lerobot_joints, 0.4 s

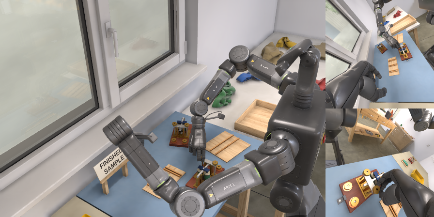R joints 103 19 -126 98 -38 36 107, 370 12 97, 1 0 -100, -40 92 -1, 0, tips 6 47 120, 22 65 124, 6 55 124, -10 40 60, -21 40 54. L joints 68 53 -21 78 97 -114 -49, 450 379 344, 0 -1 -100, -26 97 -1, 17, tips 15 -24 124, 15 -69 126, 7 -43 74, -10 -40 66, -21 -40 59. Torso joints 369. Base. Camera -119 1156 1167, 43 -72 -54, -87 -49 -4
{"right_j1.pos": 102.6, "right_j2.pos": 19.3, "right_j3.pos": -126.3, "right_j4.pos": 97.6, "right_j5.pos": -38.5, "right_j6.pos": 35.7, "right_j7.pos": 107.3, "right_grip.pos": 0, "right_thumb_x.pos": 5.8, "right_thumb_y.pos": 46.8, "right_thumb_z.pos": 119.6, "right_index_x.pos": 22.5, "right_index_y.pos": 65.1, "right_index_z.pos": 124.0, "right_middle_x.pos": 6.0, "right_middle_y.pos": 54.7, "right_middle_z.pos": 123.8, "right_ring_x.pos": -10.0, "right_ring_y.pos": 39.9, "right_ring_z.pos": 59.7, "right_little_x.pos": -21.2, "right_little_y.pos": 39.9, "right_little_z.pos": 54.1, "left_j1.pos": 67.5, "left_j2.pos": 52.8, "left_j3.pos": -20.6, "left_j4.pos": 78.4, "left_j5.pos": 97.1, "left_j6.pos": -114.1, "left_j7.pos": -48.7, "left_grip.pos": 17, "left_thumb_x.pos": 15.3, "left_thumb_y.pos": -24.3, "left_thumb_z.pos": 124.4, "left_index_x.pos": 15.2, "left_index_y.pos": -68.7, "left_index_z.pos": 125.7, "left_middle_x.pos": 6.5, "left_middle_y.pos": -43.1, "left_middle_z.pos": 74.1, "left_ring_x.pos": -9.7, "left_ring_y.pos": -40.1, "left_ring_z.pos": 65.8, "left_little_x.pos": -21.0, "left_little_y.pos": -39.5, "left_little_z.pos": 59.0, "t1.pos": 369.1, "forward.pos": 0.0, "left.pos": 0.0, "turn_left.pos": 0.0}

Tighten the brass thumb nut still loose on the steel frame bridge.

{"right_j1.pos": 116.4, "right_j2.pos": 12.6, "right_j3.pos": -144.0, "right_j4.pos": 112.1, "right_j5.pos": -32.5, "right_j6.pos": 2.2, "right_j7.pos": 134.1, "right_grip.pos": 0, "right_thumb_x.pos": 18.0, "right_thumb_y.pos": 66.3, "right_thumb_z.pos": 111.8, "right_index_x.pos": 21.6, "right_index_y.pos": 56.6, "right_index_z.pos": 121.1, "right_middle_x.pos": 5.2, "right_middle_y.pos": 42.3, "right_middle_z.pos": 117.4, "right_ring_x.pos": -10.0, "right_ring_y.pos": 40.9, "right_ring_z.pos": 57.2, "right_little_x.pos": -21.4, "right_little_y.pos": 40.9, "right_little_z.pos": 51.5, "left_j1.pos": 67.5, "left_j2.pos": 53.0, "left_j3.pos": -20.6, "left_j4.pos": 78.4, "left_j5.pos": 97.1, "left_j6.pos": -114.2, "left_j7.pos": -48.8, "left_grip.pos": 18, "left_thumb_x.pos": 15.4, "left_thumb_y.pos": -24.1, "left_thumb_z.pos": 124.4, "left_index_x.pos": 15.2, "left_index_y.pos": -68.4, "left_index_z.pos": 125.6, "left_middle_x.pos": 6.5, "left_middle_y.pos": -43.3, "left_middle_z.pos": 73.5, "left_ring_x.pos": -9.8, "left_ring_y.pos": -40.3, "left_ring_z.pos": 65.4, "left_little_x.pos": -20.7, "left_little_y.pos": -39.5, "left_little_z.pos": 59.1, "t1.pos": 368.9, "forward.pos": -0.1, "left.pos": 0.3, "turn_left.pos": 0.0}
